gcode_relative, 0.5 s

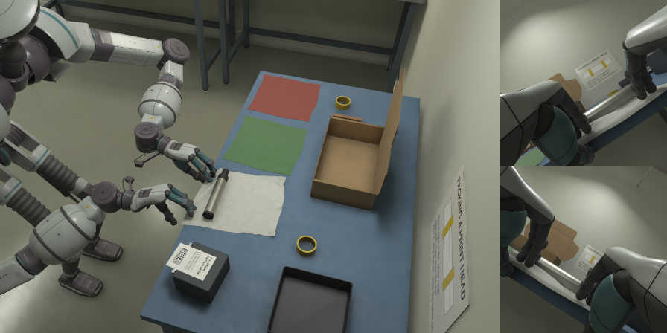R 670 -90 857, 78 11 -61, 61 8 79, 76, tips 13 -27 146, 30 69 155, 5 70 155. L 679 57 859, 71 -10 -70, -69 9 -72, 21, tips 19 -28 153, 30 -69 155, 6 -70 155. Base. Camera 1096 -807 1939, -20 65 -74, 96 29 0

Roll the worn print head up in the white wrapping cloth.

T1 G91 G1 X0.0 Y0.0 Z0.0 A0.0 B0.0 C0.0 S74.8
T2 G91 G1 X0.0 Y0.0 Z0.0 A0.1 B0.4 C0.0 S0.0
T2 M100 (thumb) 4.6 -9.5 -0.4
